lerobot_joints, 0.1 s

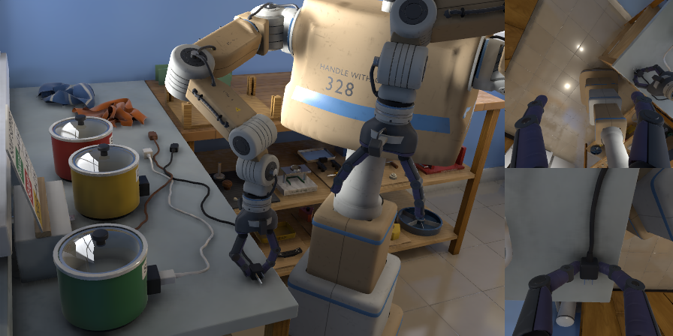R joints 82 14 -113 95 -60 -14 31, 362 -118 19, 8 9 -99, -75 66 0, 21, tips 0 -19 145, 0 19 146. L joints 127 7 -114 92 -69 35 -96, 393 115 288, 0 0 -100, 0 -100 0, 126, tips 0 75 146, 0 -74 147. Torso joints 587. Base. Camera 1220 263 738, -81 -38 -45, -45 89 6
{"right_j1.pos": 82.1, "right_j2.pos": 13.9, "right_j3.pos": -112.7, "right_j4.pos": 94.7, "right_j5.pos": -59.9, "right_j6.pos": -13.9, "right_j7.pos": 30.6, "right_grip.pos": 17, "right_thumb_x.pos": 0.0, "right_thumb_y.pos": -18.6, "right_thumb_z.pos": 144.9, "right_index_x.pos": 0.0, "right_index_y.pos": 19.0, "right_index_z.pos": 145.7, "left_j1.pos": 126.5, "left_j2.pos": 6.6, "left_j3.pos": -114.4, "left_j4.pos": 91.8, "left_j5.pos": -69.2, "left_j6.pos": 35.1, "left_j7.pos": -96.1, "left_grip.pos": 100, "left_thumb_x.pos": 0.0, "left_thumb_y.pos": 74.6, "left_thumb_z.pos": 146.0, "left_index_x.pos": 0.0, "left_index_y.pos": -74.1, "left_index_z.pos": 146.5, "t1.pos": 587.1, "forward.pos": 0.0, "left.pos": 0.0, "turn_left.pos": 0.0}

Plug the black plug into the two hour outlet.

{"right_j1.pos": 84.3, "right_j2.pos": 15.6, "right_j3.pos": -110.8, "right_j4.pos": 98.1, "right_j5.pos": -62.7, "right_j6.pos": -13.2, "right_j7.pos": 35.3, "right_grip.pos": 5, "right_thumb_x.pos": 0.0, "right_thumb_y.pos": 9.8, "right_thumb_z.pos": 130.2, "right_index_x.pos": 0.0, "right_index_y.pos": -22.1, "right_index_z.pos": 121.7, "left_j1.pos": 126.5, "left_j2.pos": 6.6, "left_j3.pos": -114.4, "left_j4.pos": 91.8, "left_j5.pos": -69.2, "left_j6.pos": 35.1, "left_j7.pos": -96.1, "left_grip.pos": 100, "left_thumb_x.pos": 0.0, "left_thumb_y.pos": 74.6, "left_thumb_z.pos": 146.0, "left_index_x.pos": 0.0, "left_index_y.pos": -74.1, "left_index_z.pos": 146.5, "t1.pos": 587.2, "forward.pos": 0.0, "left.pos": 0.0, "turn_left.pos": 0.0}
